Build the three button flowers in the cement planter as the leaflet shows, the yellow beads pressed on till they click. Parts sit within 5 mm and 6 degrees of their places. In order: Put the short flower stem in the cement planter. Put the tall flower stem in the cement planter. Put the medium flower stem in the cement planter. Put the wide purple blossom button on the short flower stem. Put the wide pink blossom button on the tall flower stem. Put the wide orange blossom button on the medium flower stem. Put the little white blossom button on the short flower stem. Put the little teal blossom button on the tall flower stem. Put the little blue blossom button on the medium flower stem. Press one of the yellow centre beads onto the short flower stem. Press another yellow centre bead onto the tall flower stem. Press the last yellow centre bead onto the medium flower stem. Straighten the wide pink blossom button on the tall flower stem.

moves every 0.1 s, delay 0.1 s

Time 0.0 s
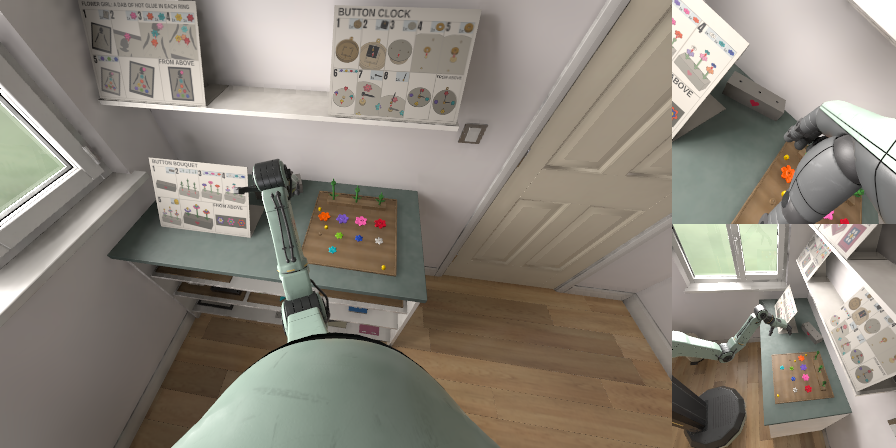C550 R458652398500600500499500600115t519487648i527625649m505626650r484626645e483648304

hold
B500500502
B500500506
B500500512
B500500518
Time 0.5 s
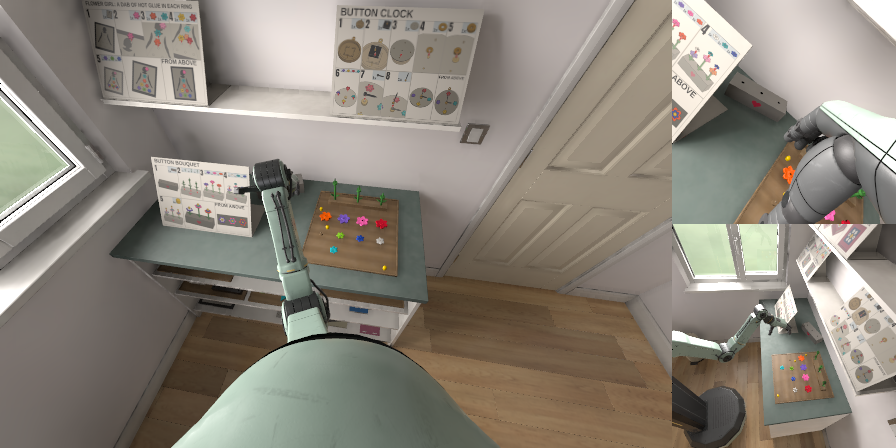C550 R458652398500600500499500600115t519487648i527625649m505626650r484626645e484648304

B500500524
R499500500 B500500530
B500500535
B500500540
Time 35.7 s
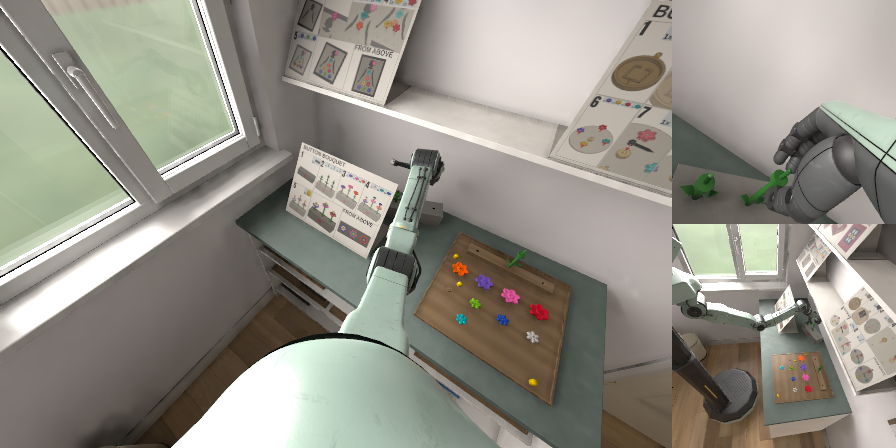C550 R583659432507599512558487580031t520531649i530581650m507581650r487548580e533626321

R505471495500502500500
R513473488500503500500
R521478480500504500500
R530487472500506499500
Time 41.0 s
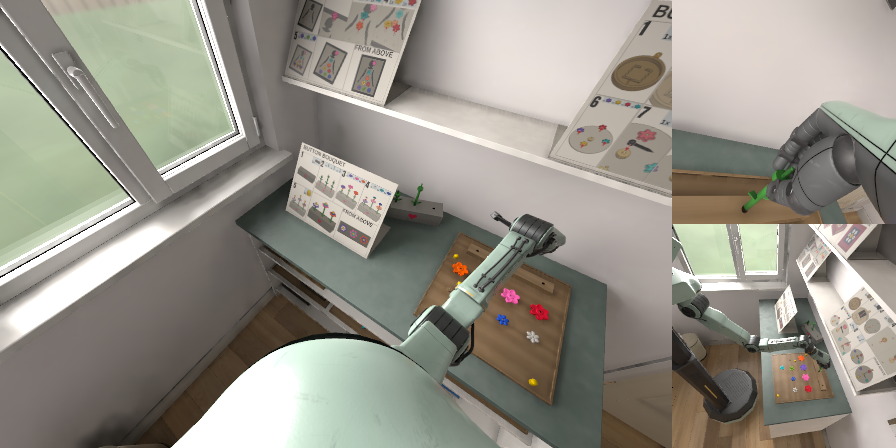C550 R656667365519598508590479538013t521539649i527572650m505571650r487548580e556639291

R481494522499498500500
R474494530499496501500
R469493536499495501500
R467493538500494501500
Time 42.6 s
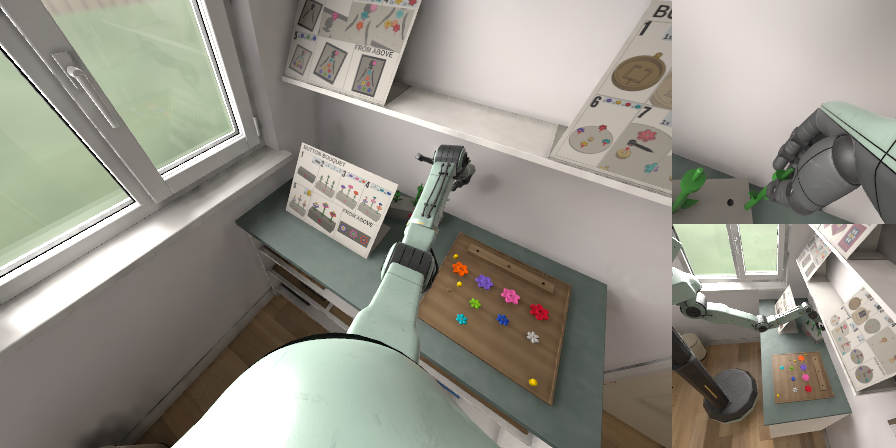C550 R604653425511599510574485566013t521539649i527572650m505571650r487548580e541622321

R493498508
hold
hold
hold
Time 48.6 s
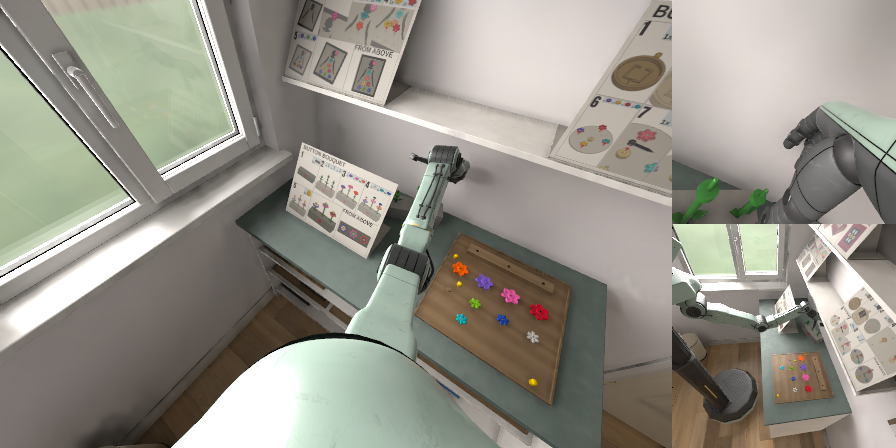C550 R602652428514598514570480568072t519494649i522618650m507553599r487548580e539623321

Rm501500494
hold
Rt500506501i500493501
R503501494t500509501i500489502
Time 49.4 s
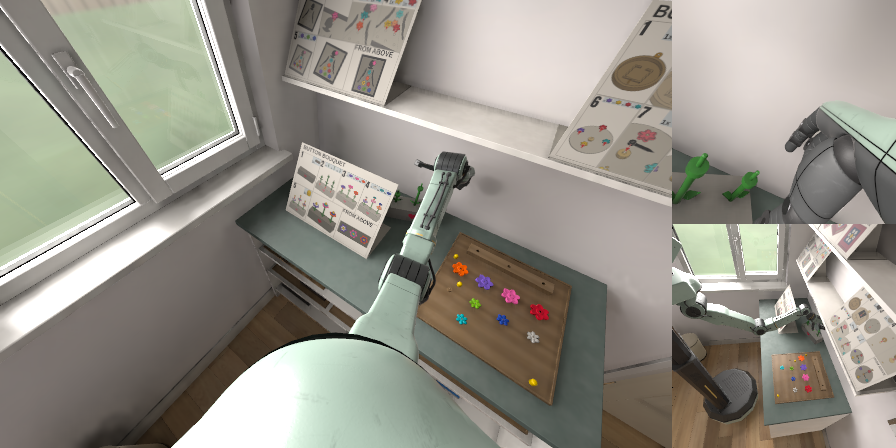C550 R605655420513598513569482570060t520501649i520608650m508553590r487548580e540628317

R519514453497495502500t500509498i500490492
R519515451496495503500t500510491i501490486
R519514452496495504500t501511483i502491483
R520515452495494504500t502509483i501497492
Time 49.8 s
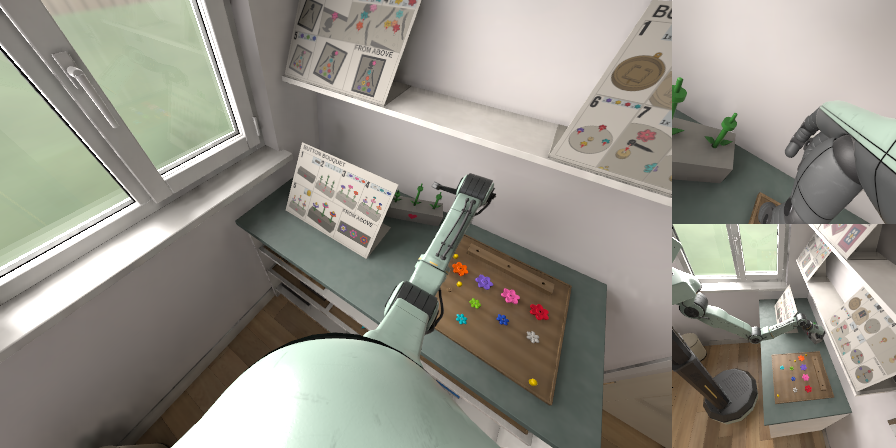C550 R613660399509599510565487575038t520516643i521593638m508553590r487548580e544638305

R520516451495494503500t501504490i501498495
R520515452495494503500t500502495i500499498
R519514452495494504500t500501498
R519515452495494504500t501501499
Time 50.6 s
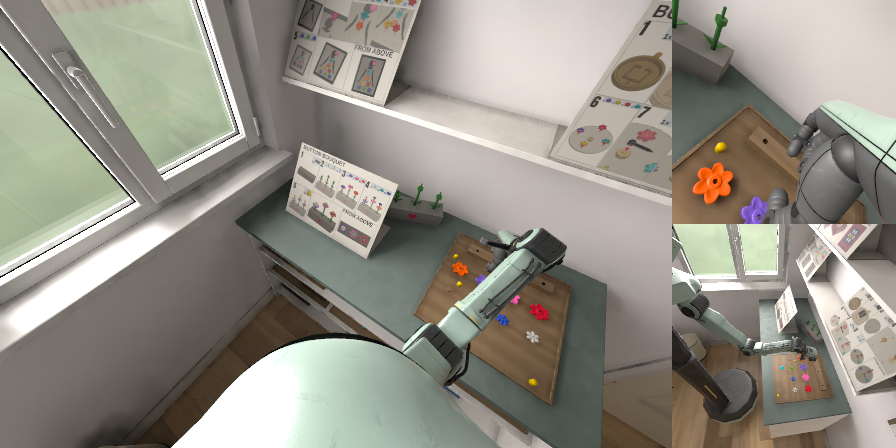C550 R629675357499600498551503586028t522524629i522590630m508553590r487548580e553646283

R510530475497497502500
R506528486
R502521494
R500511498499500500500
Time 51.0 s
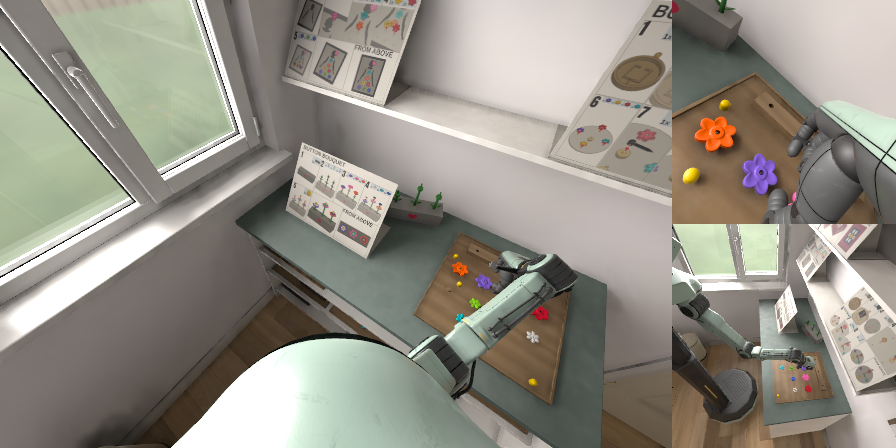C550 R633687347496600494547507588029t522523629i522590630m508553590r487548580e554647278

R500503499
hold
R500500500
hold
R497503504500498500500
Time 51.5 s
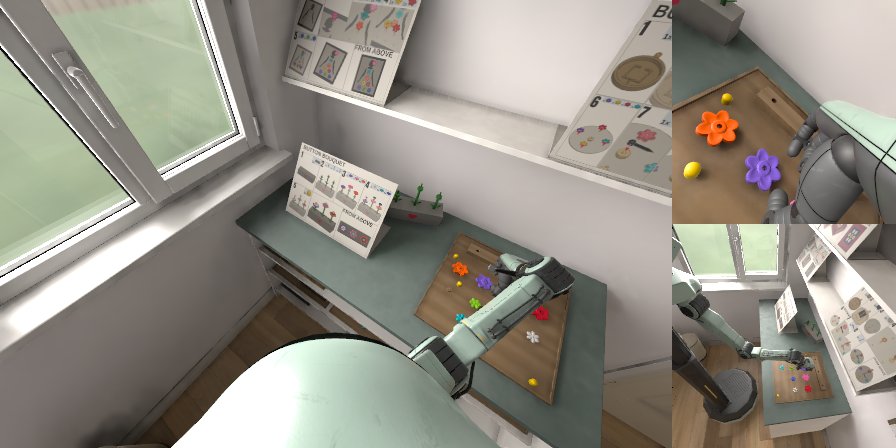C550 R633689347496600494547507588029t522523629i522590630m508553590r487548580e554648277

R494506507500497500500
R493512508500496500500
R494517507500495500500
R497516504
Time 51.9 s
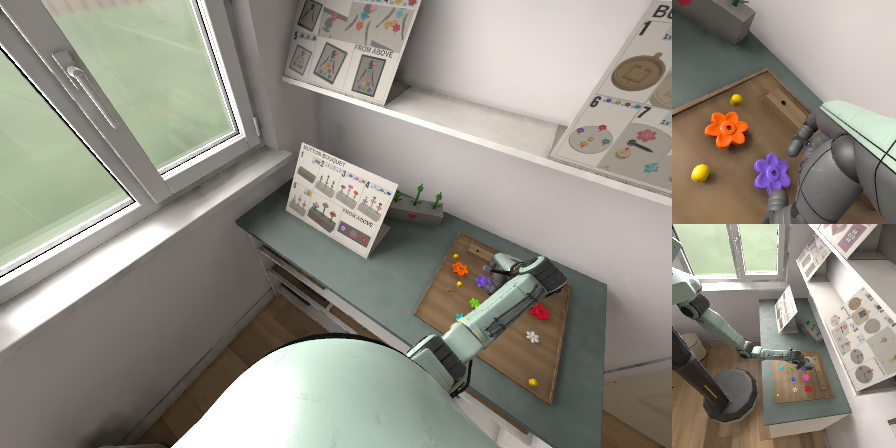C550 R631693349497600493543508590029t522523629i522590630m508553590r487548580e553648278

R499513501
R500508499
R500503499501499499500
R500500500
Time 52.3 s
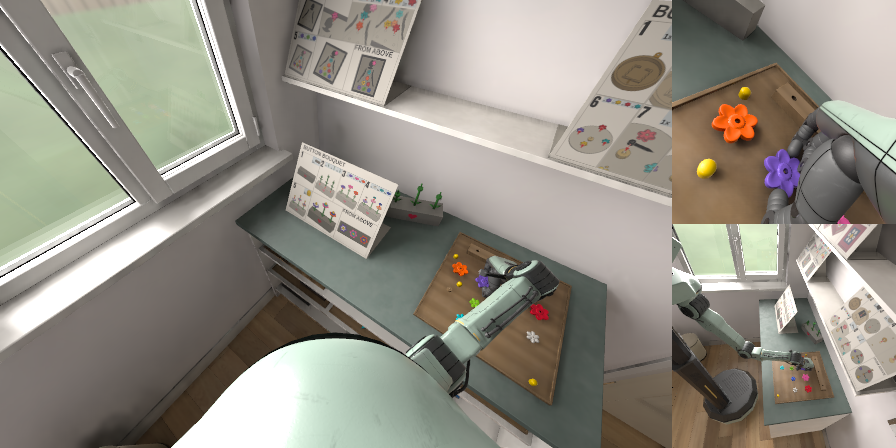C550 R631698350497600493541507591029t522523629i522590630m508553590r487548580e553648278

R499500500500500500500
hold
Rt500501500i500499500
Rt500504500i500495500
hold
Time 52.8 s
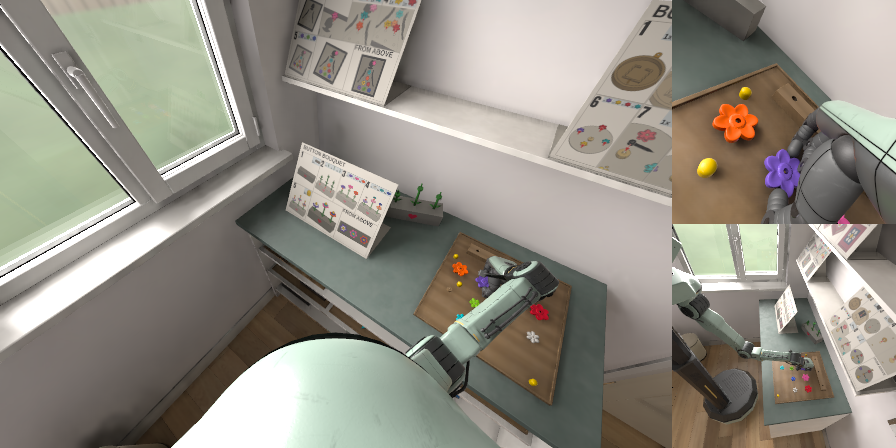C550 R631698350497600494541507591028t522523629i522589630m508553590r487548580e552648278

Rt500504500i500495500
Ri500498500
Rt500501499m500500499
Rt501504499i501496499m500499496r500500497
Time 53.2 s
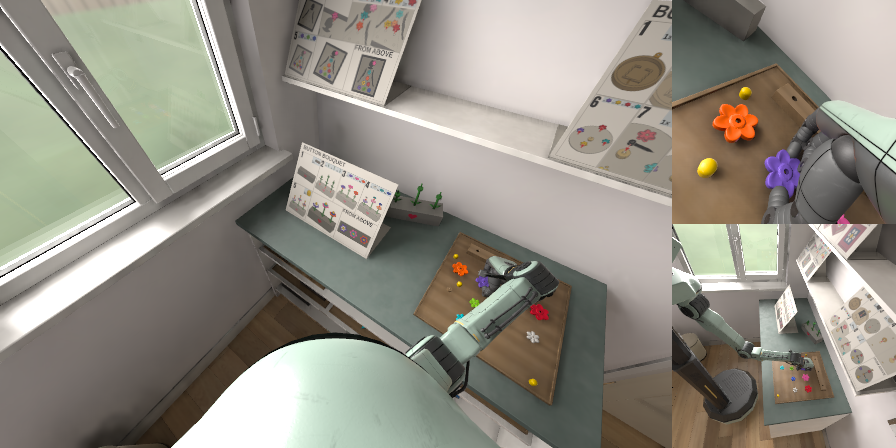C550 R631698350497600494541507591024t522526629i522585630m508553590r487548580e553648278

Rt501506498i501494498r500500496
R500499500m500500496
R500496500i501494498m500500496r500500497
R500492501t500504499i501496499m500500496r500500497
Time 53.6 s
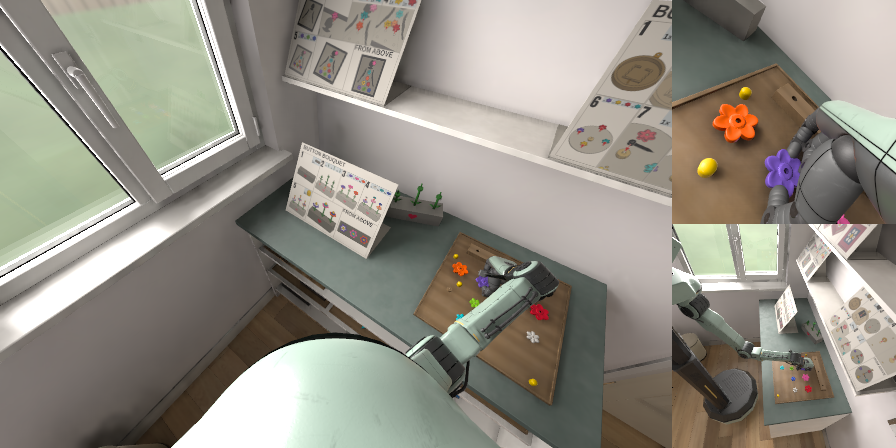C550 R631698350497600494541507591022t523527629i523584630m508552585r487548576e552648278

R498489502m500500496r500500497
R495488505t500503499i500497500m500500496r500501497
R488487513m500501497r500501497
R480487521500499500500r500501498
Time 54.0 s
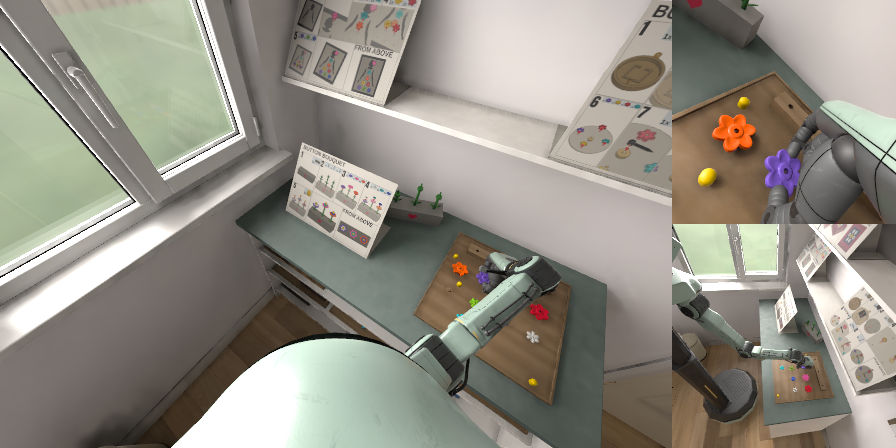C550 R629693352497600494541507591023t523527629i523585630m508552580r487549572e552648278

R472485528500498500500r500501499
R467483533i501496499
R464482535501498500500t500504498i501495498
R464482535501498500500m500500499r500501499
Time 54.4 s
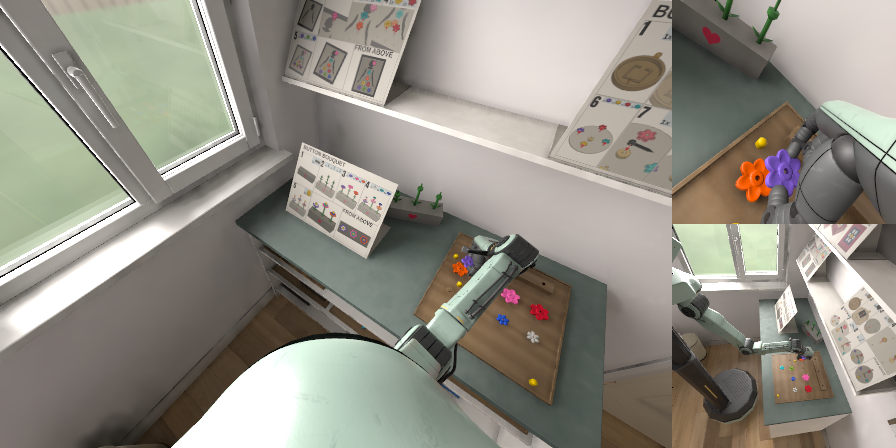C550 R616686365498600494539506592023t523527629i523585631m508553579r487550570e548649283

R464480534501498500500t500505498i501494498m500501498r500501498
R464479534501497500500t500506498i501494498
R464479534501497500500t500507498i501493498m500501498r500501498
R465478533500497500500
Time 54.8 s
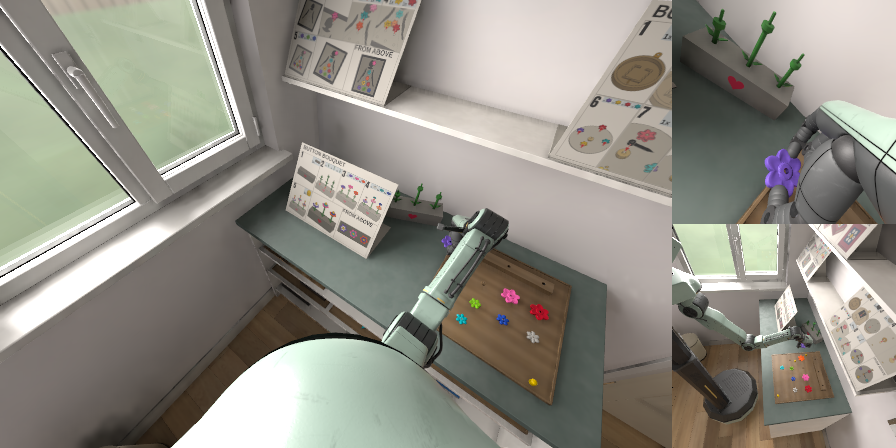C550 R600677380499600495535505593023t523527629i523584630m508554577r487551569e543648290

R466477534501497500500
R467478535501498500500
R468479537501498501500t500506498i501495499
R470481540501497501500t500505498
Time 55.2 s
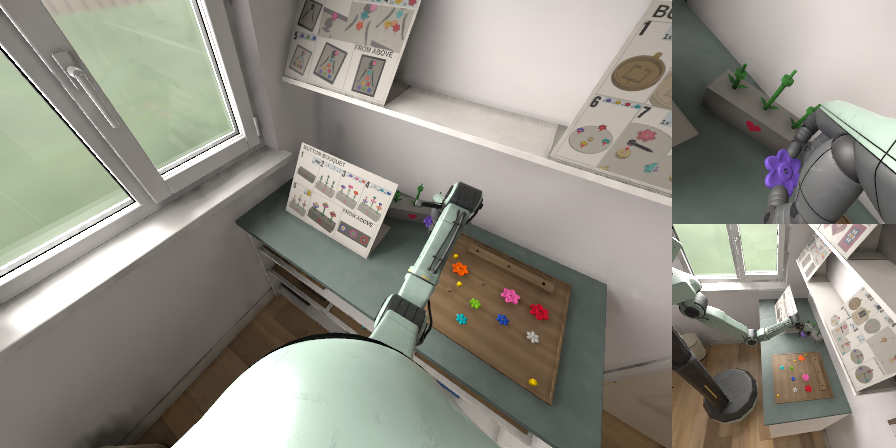C550 R585668395499600496532504595023t523527629i523584630m508554576r486552567e538644300

R473483543501497500500i500496499
R476485545501498500500t499504498r500499501
R479487547502498500500m500499501
R481488548502498499500t500505498i501495499
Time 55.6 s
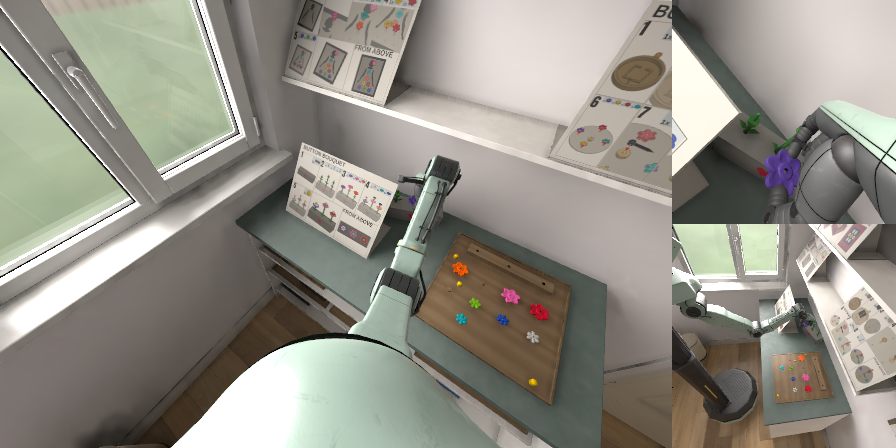C550 R574661414498600497529504596023t522527629i522584630m508554576r487551568e536635312

R483490545501498499500t500506498i501494498m500500499r500500499
R486492541i501493498r500501499
R490495532502499500500t500507498
R494497521
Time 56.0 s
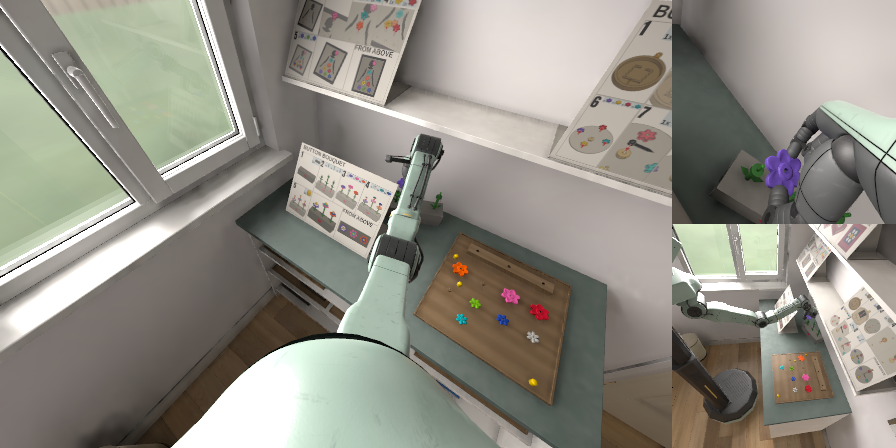C550 R567657433499600497526504597023t522527629i523584630m508554575r486552567e534620326

R498498511
hold
Rt500506498i501495499
Rt500504498i501497499
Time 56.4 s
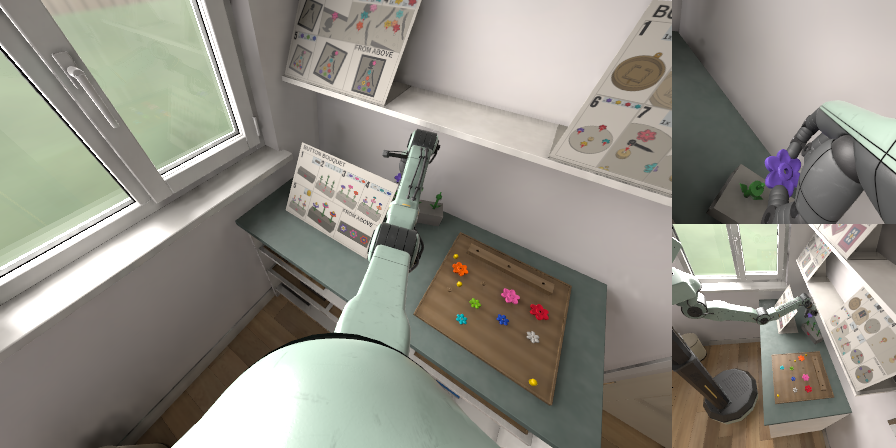C550 R566656438499600498526502597023t522527629i523584630m508554575r487552567e533614329

Rt500503499m500500502r500499501
Rm500499503r500499502
R500503500m500499503r500499503
R499509500498500500500
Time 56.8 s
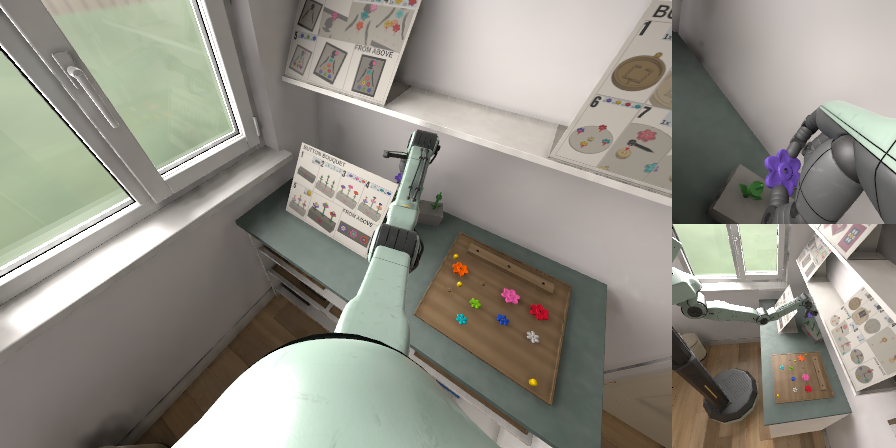C550 R566656438499600498526502597023t522527629i523585630m508553578r487551569e534615329

R499517500496500500500
R500522502495500501500
R500524502495500501500t500503498m500500501
R500520501497500501500t500504498i500496499
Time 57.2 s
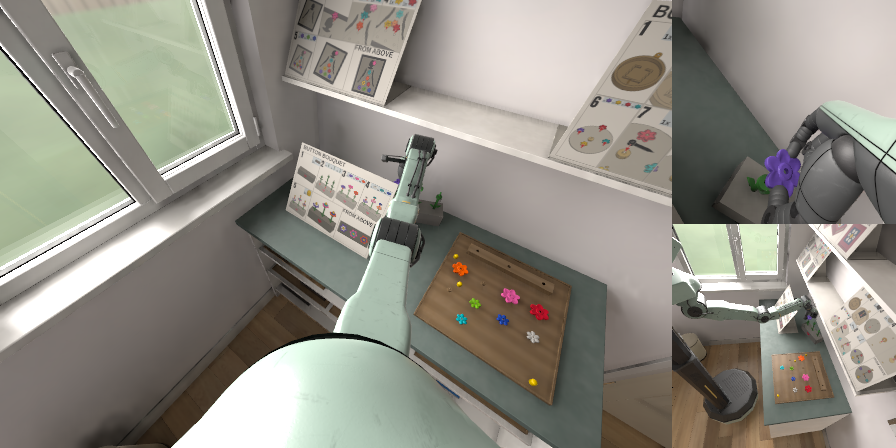C550 R566664438498600492526508596023t522527629i523585630m508553579r487551570e534611331

R500513500t500505498i500495499m500500499r500500499
R500505500500500500500m500501498r500501498
Rt500503499i501496500m500501497
Ri501497500m500500499
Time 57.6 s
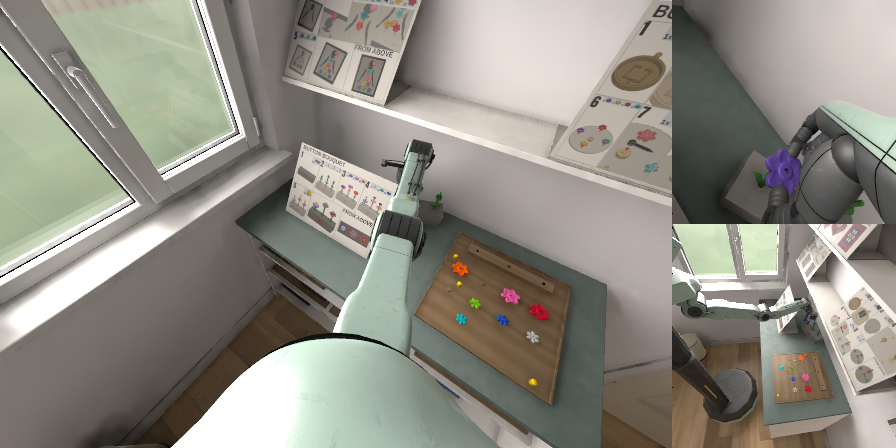C550 R566669438497599490525511596023t522527629i522585630m508554578r487551569e534607333

Rm500499501r500499501
R500500499m500499502
R500501499m500500502r500499502
R501502499
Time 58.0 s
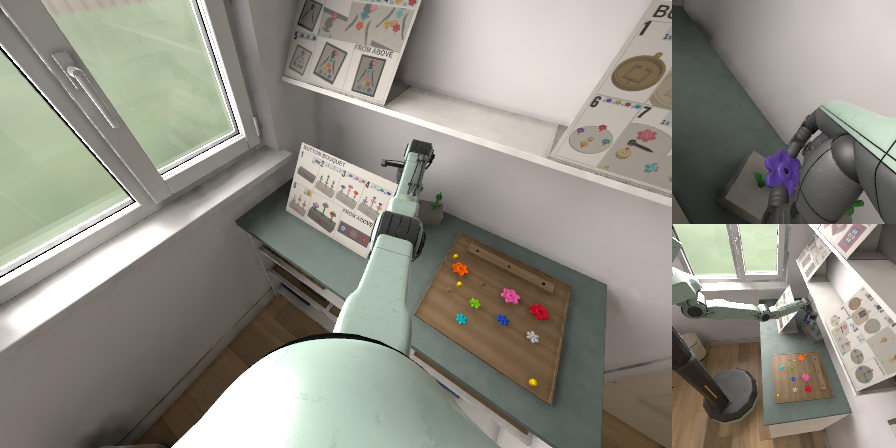C550 R565669438497599490525510596023t522527629i523585631m508553578r487551570e534608332

R501503499
R500505500
R500506500
R500504500
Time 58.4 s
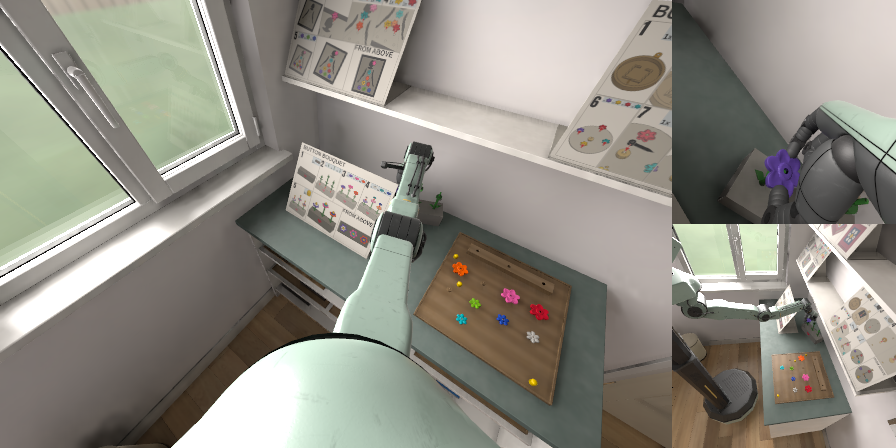C550 R566671437497599490525511596023t522527629i523585631m508553579r487550571e534608332

R500504500
R500505500
R500505500
R500504500
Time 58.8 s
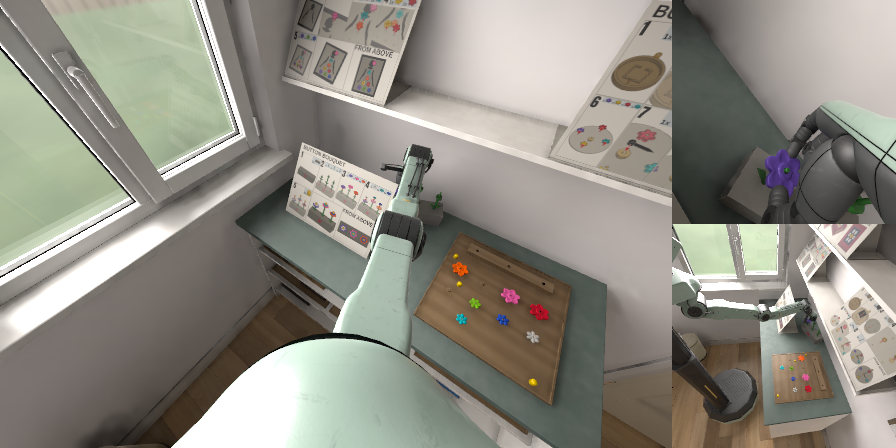C550 R566673438497599490525510596023t522527629i523585631m508553579r487550571e534608333

R500504500
R500505500
hold
hold
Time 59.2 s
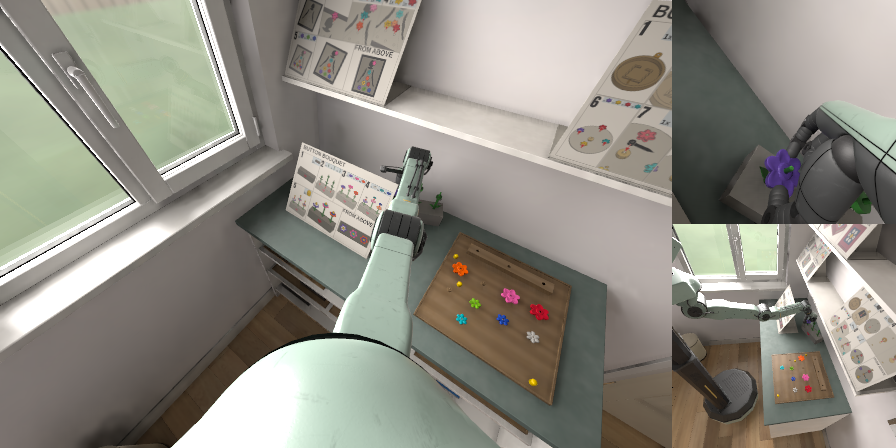C550 R566675438497599490525510596023t522527629i523585631m508553579r487550571e534607333

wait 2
Ri500497499
Rt500501500i500499500
R500500500t500499500i500501500
hold
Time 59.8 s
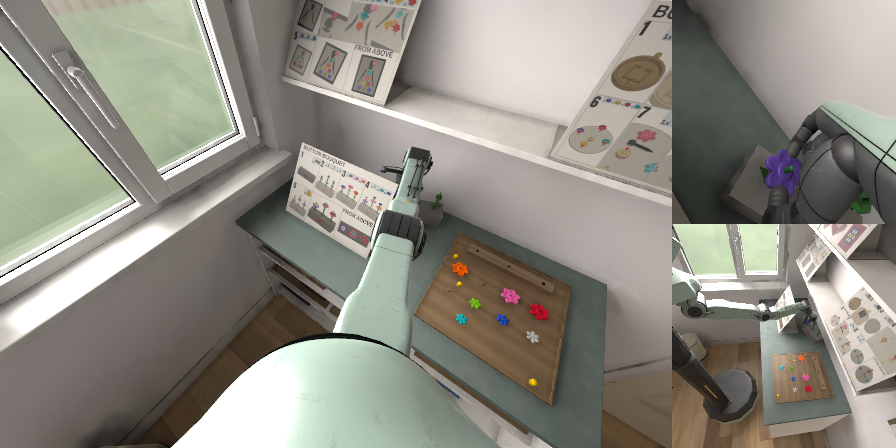C550 R566675438497599490525510596023t522527629i523585631m508553579r487550571e534607333

Rt500499500i500501500
Rt500499500i500501500
Rt500497500i500503500
R499499500t500495500i500504500
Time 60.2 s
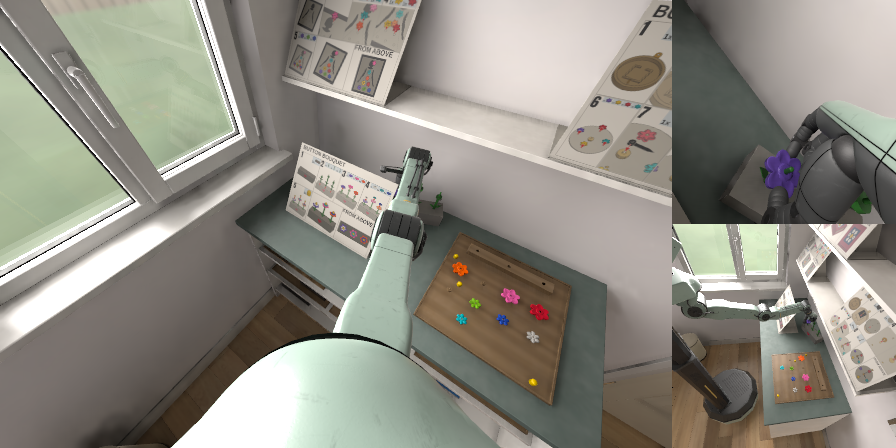C550 R566675438497599490525510596025t522525629i523586631m508553579r487550571e534607333

R499494500t500497500m500500502r500499502
R500488499t500499500i499501500m500499506r500499505
R501485494t500501500m500500507r500499506
R501486487m500500506r500499506
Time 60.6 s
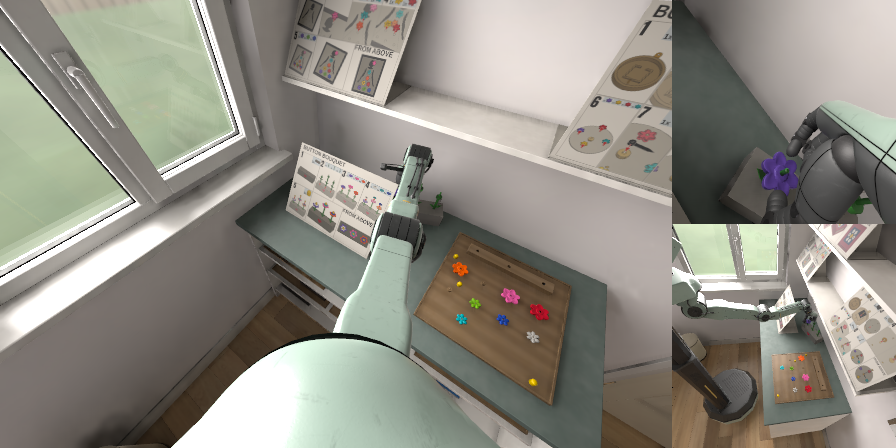C550 R566672437497599490525510596030t522522629i522590631m508553583r487549574e534608332

R500489479m500500504
R501490475500499500500m500499503
R501492473r500500501
R502492469m500500501
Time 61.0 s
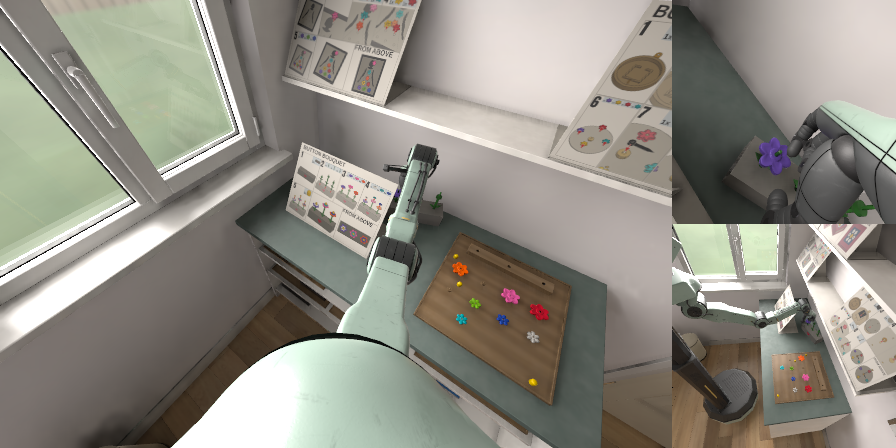C550 R566667428498600491525509596029t522523629i522590631m508552589r487548579e533621325

R504493463
R506493458500499500500
R509494452
R513496448500498501500
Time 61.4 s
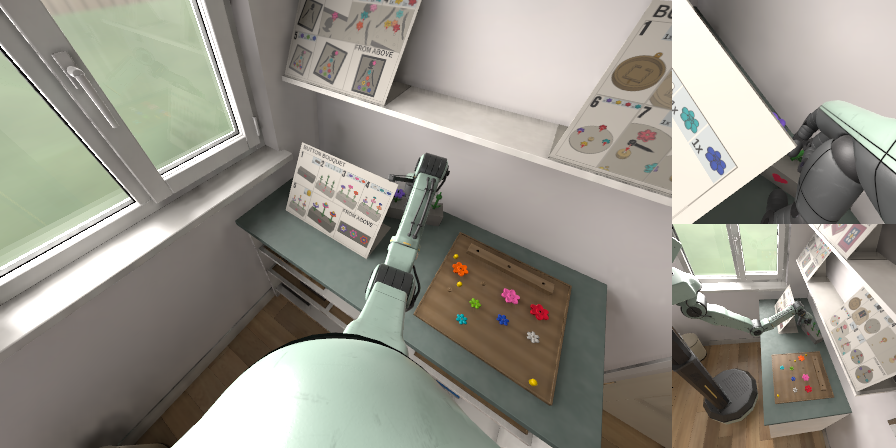C550 R568663411499600493524507597029t522523629i522590631m508552589r487549579e533634314

R517500448
R522505451499499500500
R529510456500498500500
R534515460
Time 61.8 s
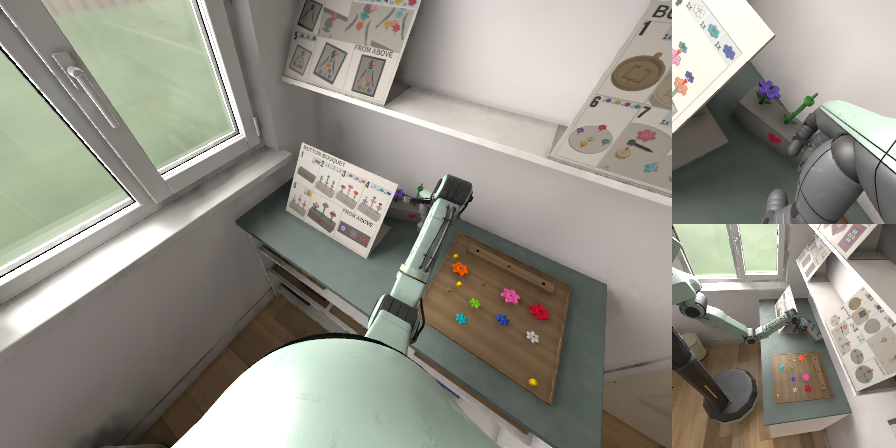C550 R576664390499600494522506597029t522523629i522590631m508552589r487549579e535645300

R539519465500499500500
R542521471500498500500
R543522475500498500500
R544522477501499500500
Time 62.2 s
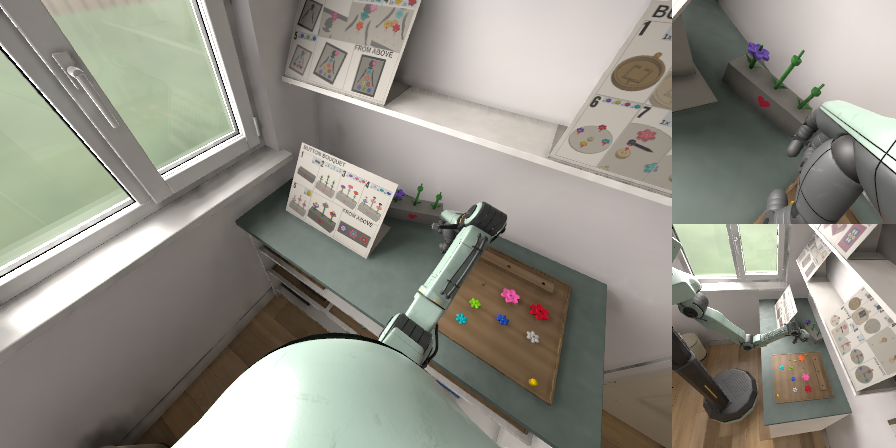C550 R594672375499600495519505598029t522523629i522590631m508552589r487549579e540649290

R545522478501499499500
R545521478501499499500
R545518476502499499500
R545516474502499499500
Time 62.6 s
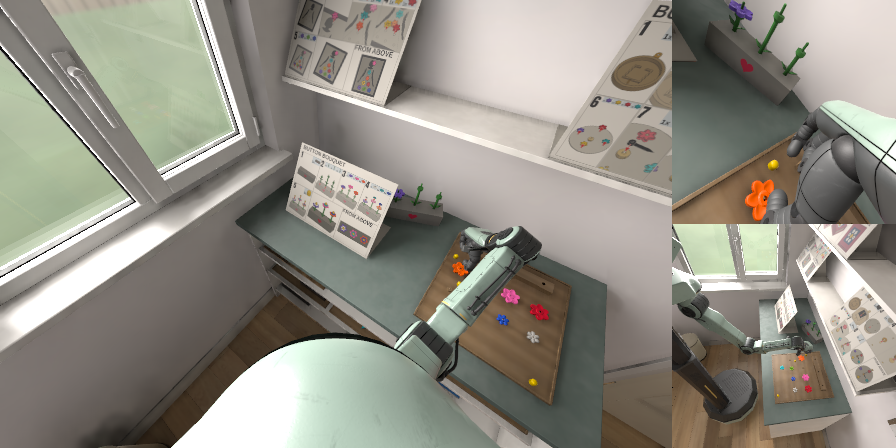C550 R614682365499600496517504598029t522523629i522590631m508552589r487549579e549647285

R544513471501499499500
R543510469501499499500
R542508466
R540506465501499500500
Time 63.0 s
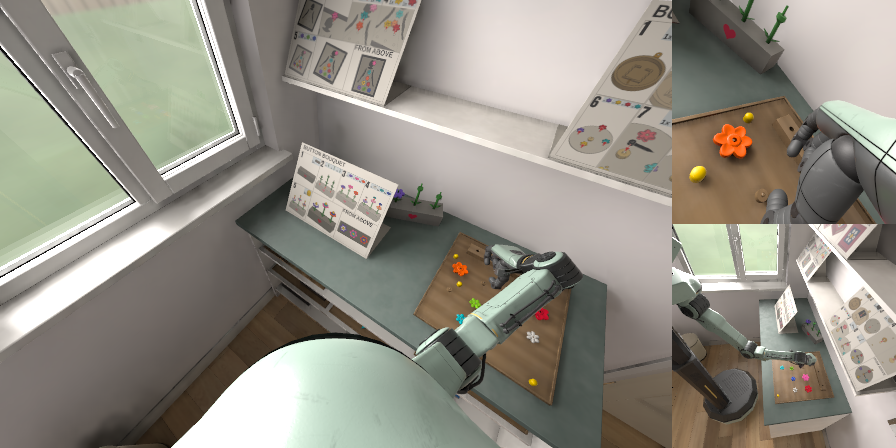C550 R633687352499600498515502599029t522523629i522590631m508552589r487549579e559643280

R536503466501499499500
R532502469
R523502477
R514502485500500500500
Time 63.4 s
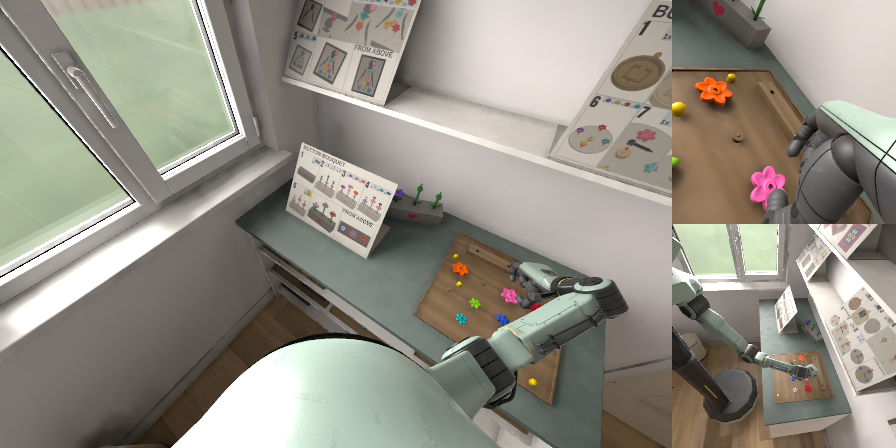C550 R648689338500600500515500599029t522523629i522590631m508552589r487549579e569637275

R506501492
hold
hold
hold
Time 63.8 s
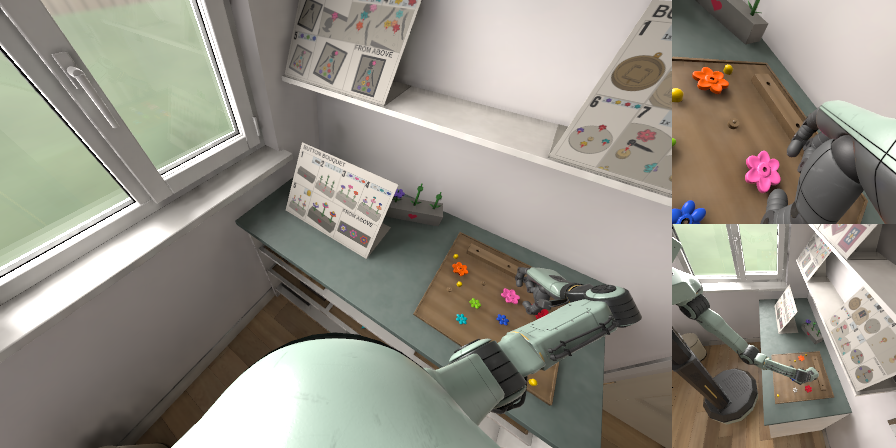C550 R651689335500600500514500599029t522523629i522590631m508552589r487549579e572635273

R496503503500501500500
R492507505500502500500
R491513505500503500500
R493517504500504499500
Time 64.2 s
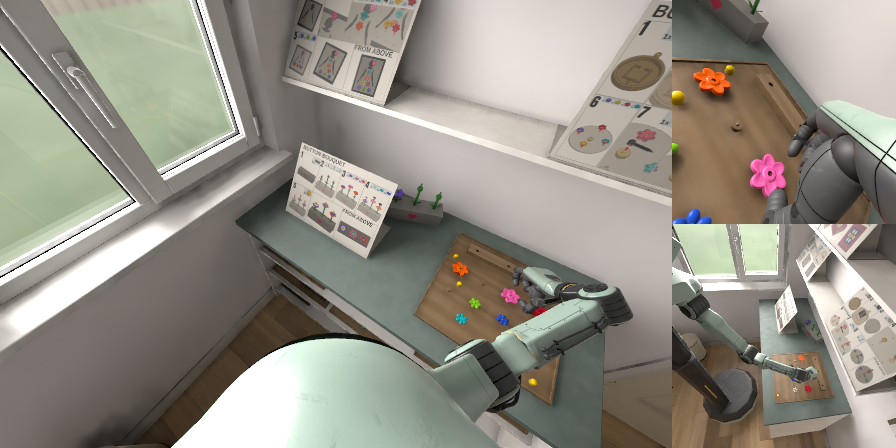C550 R649691337500600500516500599029t522523629i522590631m508552589r487549579e570636273

R497516502
R499513500
R500507500
hold
